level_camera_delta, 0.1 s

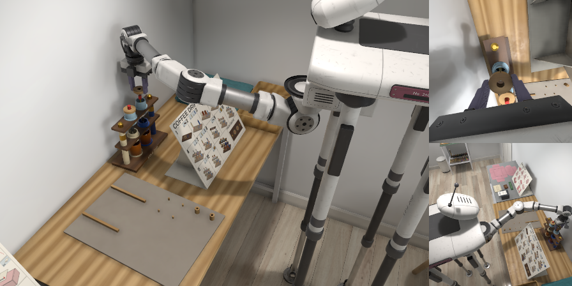R -286 835 1340, 0 100 0, 92 0 -39, 47. Base. Camera 1126, 1 64 77, 100 -1 0

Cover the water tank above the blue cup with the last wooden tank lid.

R500511500500500500495 B500500500
